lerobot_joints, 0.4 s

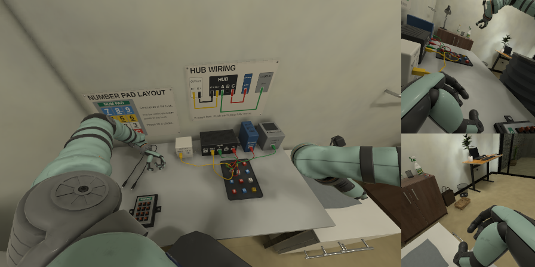R joints 105 40 -110 106 120 -128 -88, 493 -210 225, 71 -28 -65, -49 -86 -16, 10, tips 14 23 91, 14 56 92, 5 36 62. L joints 57 72 -123 57 -135 -112 -44, 271 426 68, -70 -59 -42, -66 75 5, 13, tips 14 -21 91, 14 -57 92, 5 -36 62. Torso joints 297. Base. Head 32 40. Camera 104 47 631, 60 41 -69, 53 -85 -4
{"right_j1.pos": 105.0, "right_j2.pos": 40.5, "right_j3.pos": -110.1, "right_j4.pos": 106.4, "right_j5.pos": 120.4, "right_j6.pos": -127.7, "right_j7.pos": -88.4, "right_grip.pos": 13, "right_thumb_x.pos": 14.3, "right_thumb_y.pos": 23.3, "right_thumb_z.pos": 90.9, "right_index_x.pos": 14.3, "right_index_y.pos": 56.4, "right_index_z.pos": 91.6, "right_middle_x.pos": 5.1, "right_middle_y.pos": 36.3, "right_middle_z.pos": 62.4, "left_j1.pos": 57.0, "left_j2.pos": 72.5, "left_j3.pos": -122.8, "left_j4.pos": 57.4, "left_j5.pos": -134.6, "left_j6.pos": -111.7, "left_j7.pos": -44.3, "left_grip.pos": 16, "left_thumb_x.pos": 14.3, "left_thumb_y.pos": -21.1, "left_thumb_z.pos": 90.8, "left_index_x.pos": 14.2, "left_index_y.pos": -57.3, "left_index_z.pos": 91.6, "left_middle_x.pos": 5.0, "left_middle_y.pos": -36.2, "left_middle_z.pos": 62.4, "t1.pos": 297.0, "forward.pos": 0.0, "left.pos": 0.0, "turn_left.pos": 0.0, "pan.pos": 31.9, "tilt.pos": 39.8}

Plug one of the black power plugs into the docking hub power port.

{"right_j1.pos": 105.0, "right_j2.pos": 40.5, "right_j3.pos": -110.1, "right_j4.pos": 106.4, "right_j5.pos": 120.4, "right_j6.pos": -127.7, "right_j7.pos": -88.4, "right_grip.pos": 13, "right_thumb_x.pos": 14.4, "right_thumb_y.pos": 23.3, "right_thumb_z.pos": 90.9, "right_index_x.pos": 14.1, "right_index_y.pos": 56.9, "right_index_z.pos": 92.1, "right_middle_x.pos": 5.0, "right_middle_y.pos": 36.4, "right_middle_z.pos": 62.1, "left_j1.pos": 52.3, "left_j2.pos": 69.5, "left_j3.pos": -122.0, "left_j4.pos": 44.1, "left_j5.pos": -138.5, "left_j6.pos": -124.1, "left_j7.pos": -53.1, "left_grip.pos": 16, "left_thumb_x.pos": 13.5, "left_thumb_y.pos": -21.5, "left_thumb_z.pos": 90.9, "left_index_x.pos": 13.8, "left_index_y.pos": -57.2, "left_index_z.pos": 91.5, "left_middle_x.pos": 5.0, "left_middle_y.pos": -36.2, "left_middle_z.pos": 62.5, "t1.pos": 297.0, "forward.pos": 0.0, "left.pos": 0.0, "turn_left.pos": 0.0, "pan.pos": 31.9, "tilt.pos": 39.8}
